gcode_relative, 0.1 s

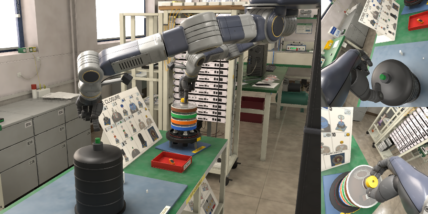R 478 -141 245, 0 0 -100, 59 -81 0, 33, tips 15 23 124, 24 72 126, 6 70 125, -10 43 57, -22 41 52. L 510 509 278, 0 0 -100, -64 77 0, 30, tips 16 -16 107, 16 -78 107, 7 -44 74, -10 -40 66, -21 -39 59. Base. Camera -110 1341 611, 42 -87 -25, -90 -44 0

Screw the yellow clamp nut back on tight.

T1 G91 G1 X0.5 Y0.1 Z-0.3 A0.2 B0.1 C10.7 S32.8
T1 M100 (ring) 0.1 -0.7 1.3
